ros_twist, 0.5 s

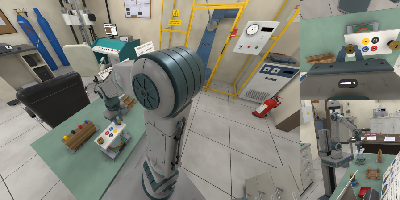R 396 39 1038, 0 0 -100, -41 91 0, 28. Base. Camera -8 101 1528, 61 -44 -66, -59 -81 0

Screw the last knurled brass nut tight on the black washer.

twist: {linear: {x: -0.001, y: 0.001, z: -0.006}, angular: {x: 0.00, y: 0.00, z: -0.03}}
gripper: {position: 0.000}
cmd_vel: {linear: {x: 0.000, y: 0.000}, angular: {z: 0.000}}
